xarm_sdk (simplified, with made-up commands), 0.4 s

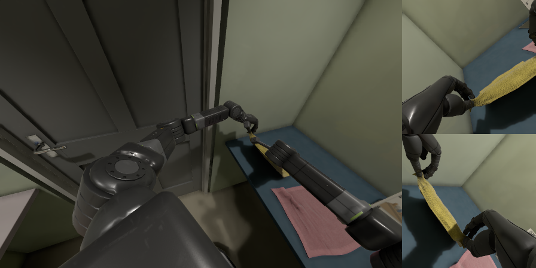R 566 98 171, 19 -7 -98, 98 0 19, 1, tips 16 41 123, 23 59 125, 6 56 126, -11 43 56, -22 42 51. L 646 306 169, 18 -7 -98, -91 38 -19, 0, tips 16 -48 124, 24 -63 127, 6 -64 125, -10 -43 56, -22 -42 51. Base. Head 48 43. Camera 49 65 688, 49 54 -68, 74 -67 0
right.set_servo_cartesian([566.1, 97.8, 171.2, 169.2, 4.2, 89.1])
right.set_gripper_position(13)
right.move_thumb(15.8, 40.6, 122.7)
right.move_index(23.1, 58.7, 125.2)
right.move_middle(6.4, 55.5, 125.7)
right.move_ring(-10.5, 43.2, 55.7)
right.move_little(-22.0, 41.8, 50.9)
left.set_servo_cartesian([646.5, 306.4, 169.2, -169.0, 0.5, -112.5])
left.set_gripper_position(2)
left.move_thumb(15.7, -48.2, 123.9)
left.move_index(24.2, -62.9, 126.6)
left.move_middle(6.4, -64.0, 125.2)
left.move_ring(-10.5, -42.6, 55.9)
left.move_little(-21.9, -41.8, 51.0)
base.move(0.0, 0.0, 0.0)
head.move(48.0, 42.7)

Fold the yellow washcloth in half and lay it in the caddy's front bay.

right.set_servo_cartesian([568.9, 61.9, 257.2, 159.6, 6.2, 87.0])
right.set_gripper_position(0)
right.move_thumb(17.0, 56.3, 116.6)
right.move_index(21.4, 48.0, 121.2)
right.move_middle(5.4, 43.5, 119.7)
right.move_ring(-10.8, 43.5, 55.5)
right.move_little(-21.5, 41.7, 50.9)
left.set_servo_cartesian([641.7, 272.0, 254.1, -159.4, 1.7, -113.8])
left.set_gripper_position(0)
left.move_thumb(17.7, -68.2, 114.9)
left.move_index(22.2, -47.0, 121.6)
left.move_middle(5.9, -53.1, 120.7)
left.move_ring(-10.7, -42.4, 55.8)
left.move_little(-21.3, -41.0, 51.3)
